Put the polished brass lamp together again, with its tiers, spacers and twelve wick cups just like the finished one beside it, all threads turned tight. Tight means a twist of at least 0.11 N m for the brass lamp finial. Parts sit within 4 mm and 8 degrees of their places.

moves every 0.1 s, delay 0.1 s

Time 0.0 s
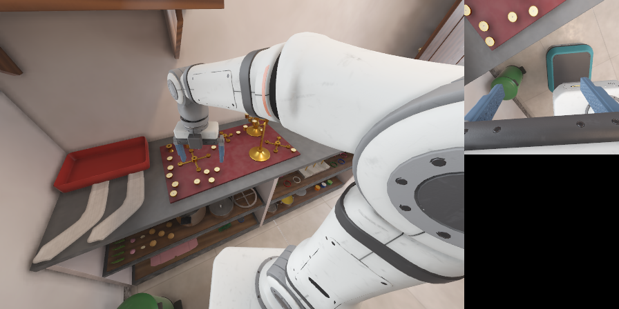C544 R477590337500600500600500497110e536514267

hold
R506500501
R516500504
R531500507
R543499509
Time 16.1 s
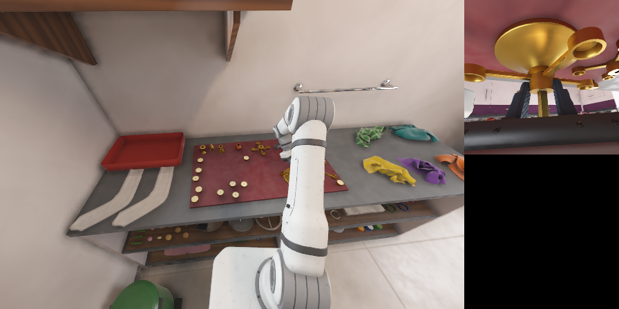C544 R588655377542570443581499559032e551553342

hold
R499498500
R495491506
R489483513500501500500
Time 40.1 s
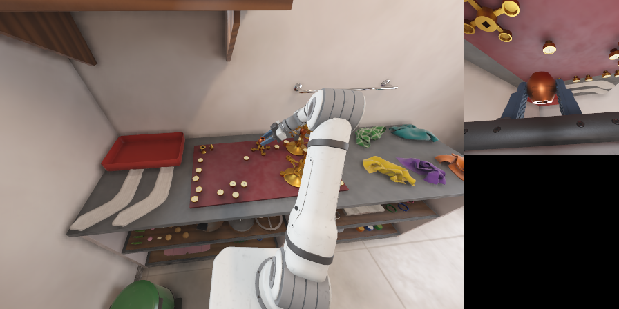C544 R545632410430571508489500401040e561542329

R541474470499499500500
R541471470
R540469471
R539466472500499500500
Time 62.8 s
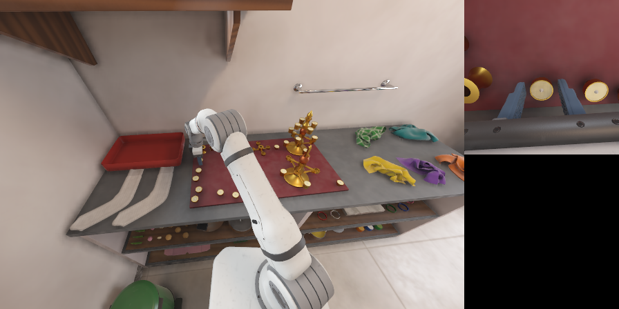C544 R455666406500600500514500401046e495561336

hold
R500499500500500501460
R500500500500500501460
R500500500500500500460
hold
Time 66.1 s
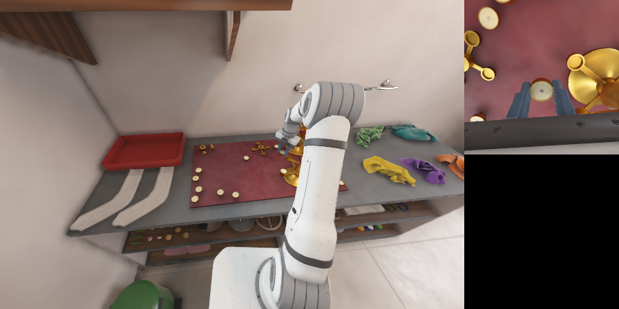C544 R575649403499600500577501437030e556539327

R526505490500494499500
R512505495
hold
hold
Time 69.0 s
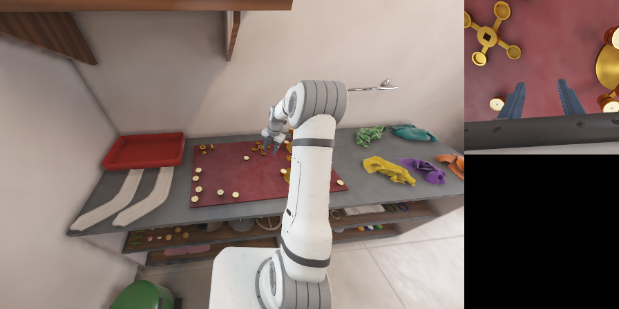C544 R548649408500600500577500436046e542539330

R446515505
R447515504500502500500
R455516504
R467515503500501501500
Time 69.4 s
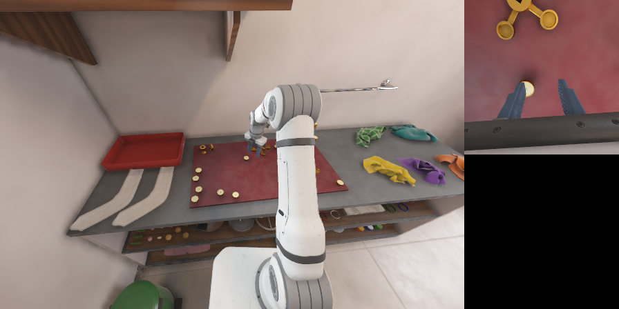C544 R529654410501600500575500434046e534542333

R482512501500501501500
R493505500
R498501500
R500500500
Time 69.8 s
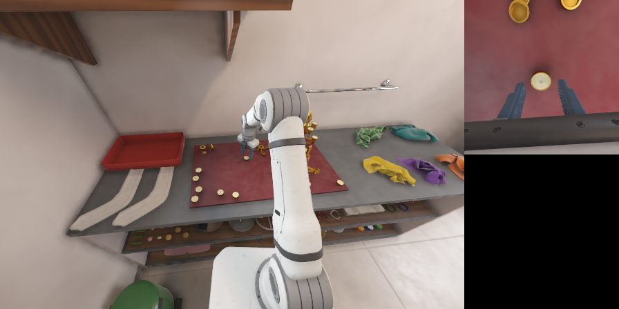C544 R522658410500600500575500434046e530545335

hold
R500502500
R500510500
R500518500
R500519500
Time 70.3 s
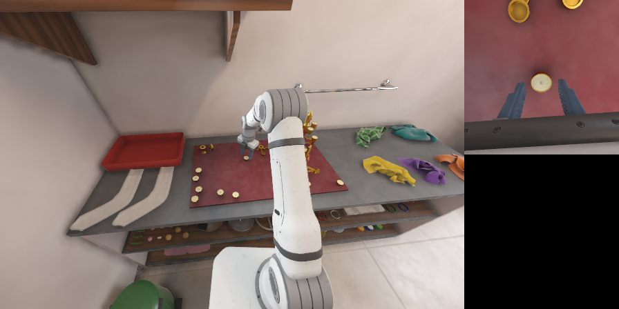C544 R522661410500600500575500434046e530546336

R500513500
R500507500
hold
hold
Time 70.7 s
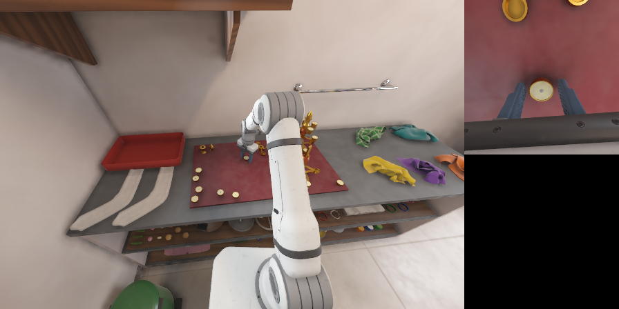C544 R522666410500600500575500434046e529548339

R500499500500500500460
R500499500500500500460
R500499500500500500460
R500500499500500500462
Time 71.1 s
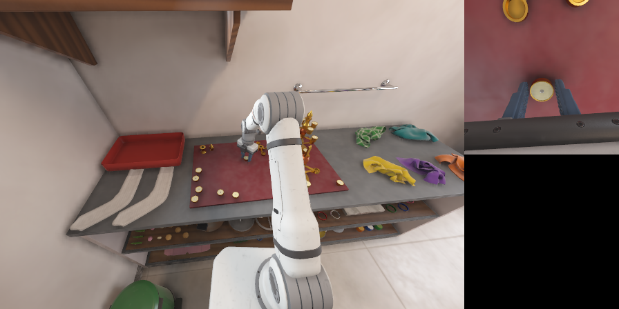C544 R522666411500600500575500434033e529548339

hold
R500500500
R501498500
R503491499500501500500
R507482497
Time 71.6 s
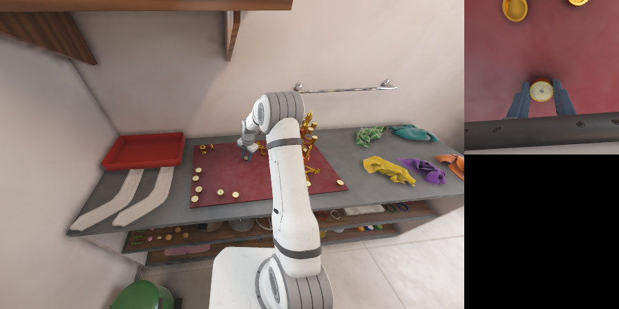C544 R522666410500600500575500434030e529548339

R518473494500502500500
R529468491500503500500
R539465490500503500500
R543465490500502500500
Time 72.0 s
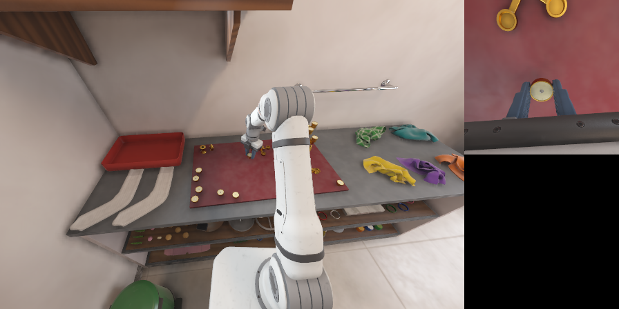C544 R528656408500600500573500432030e533543333

R546468491499502500500
R548470492
R550474494500502499500
R551476494
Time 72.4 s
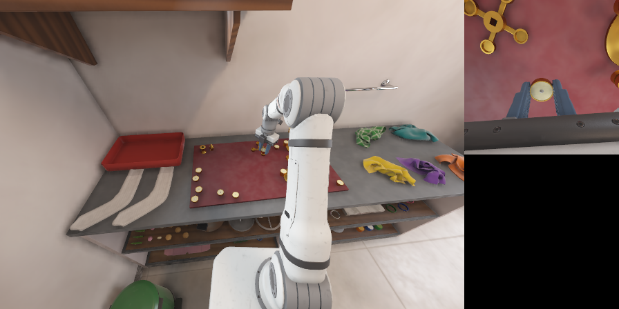C544 R549642404499600500571500429030e544535324

R552479494
R553481493
R553483490
R553484486500501500500
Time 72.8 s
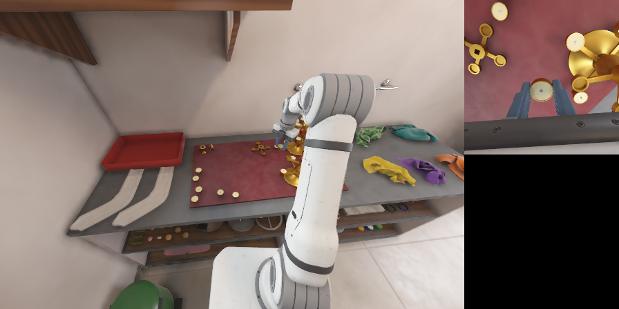C544 R570634402500600500570500429030e552533320

R552486481
R550488477
R548493474
R546500472
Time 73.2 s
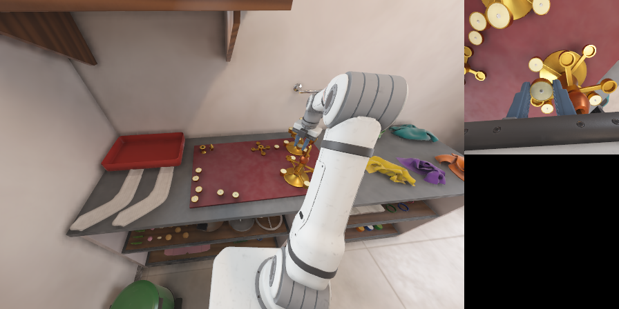C544 R590629394499600500569501428030e559531314

R540513473
R532525476499501499500
R522538483
R515545489500501500500
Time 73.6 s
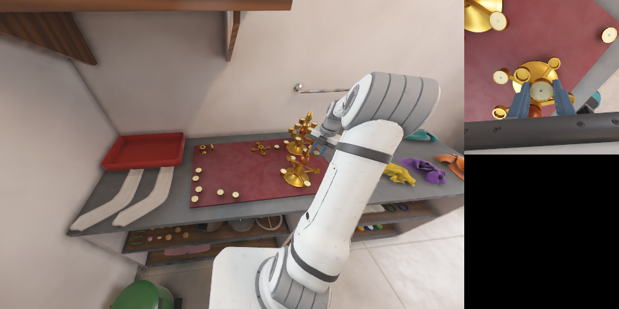C544 R604633384500600500569500428030e564531313

R508541494
R503531496
R500516499
hold
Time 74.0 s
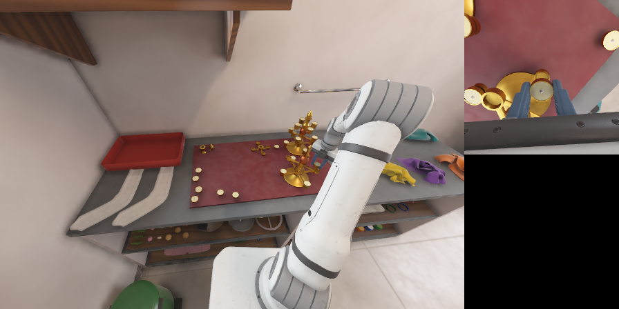C544 R608649381500600500569500427030e569535317

hold
hold
hold
R500505500
R501510500
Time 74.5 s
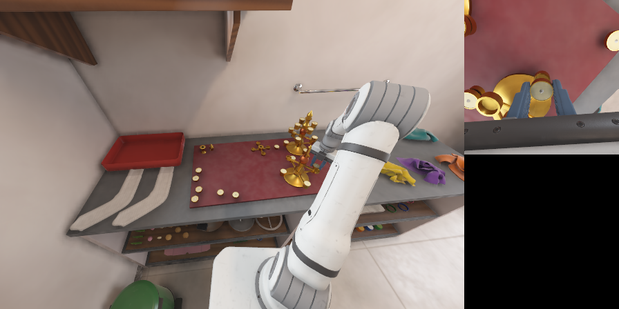C544 R608650381500600500569500427030e570536317

R501512500
R500509500
R500505500
R500503500
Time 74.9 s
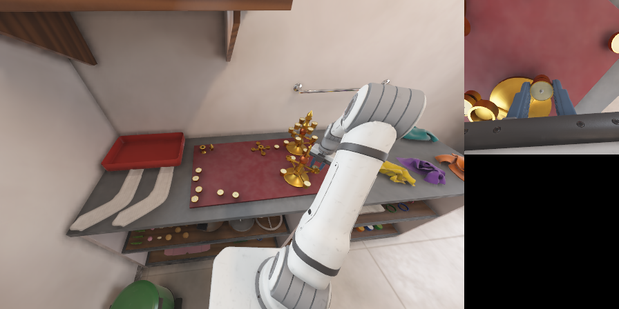C544 R608654381500600500569500427030e571537319

hold
hold
R500501500500500500513
hold
hold
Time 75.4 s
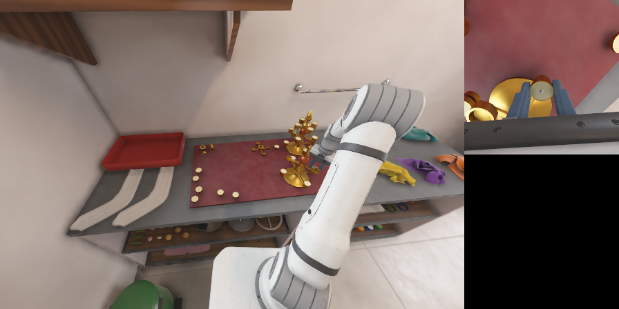C544 R608655381500600500569500427038e571538319

hold
R500496499
R500488500
R504480498500503500500
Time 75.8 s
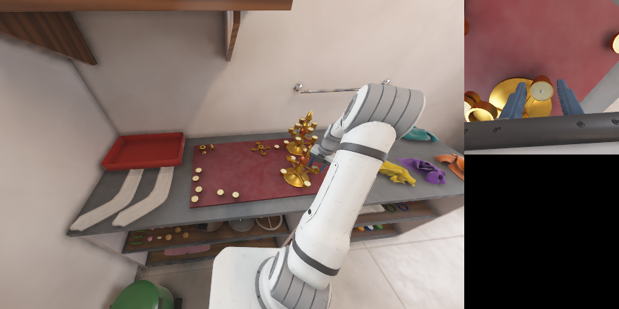C544 R608654381500600500569500427043e571537319

R512477495500508500500
R523481489500513500503
R534485484500517500500
R540493480499518500500
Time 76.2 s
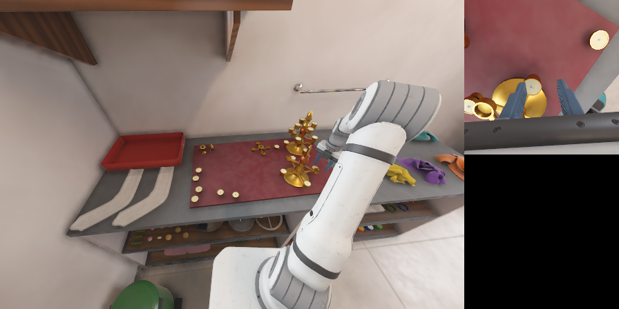C544 R616646377500600500556500417043e572535314

R543504477499518500500
R542516477499518500500
R539525479500518500500
R531528485500515499500
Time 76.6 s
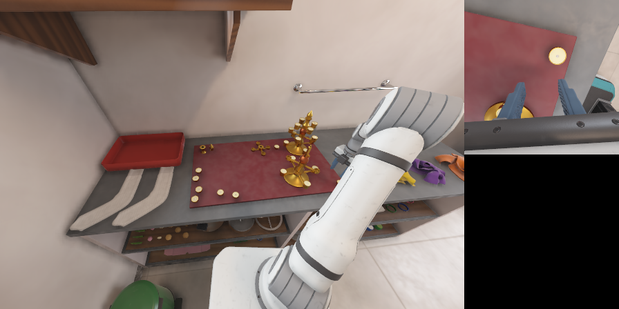C544 R633650369499600500534500406046e582538313

R520527491500511499500
R510518496500506499500
R504509498
hold
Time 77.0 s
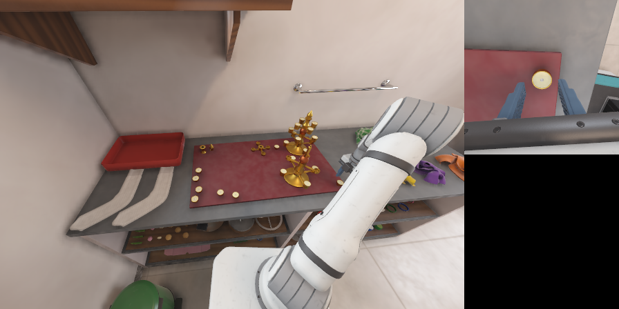C544 R639658366500600500524500403046e586542314

hold
hold
R499510500
R499518500
R500520500
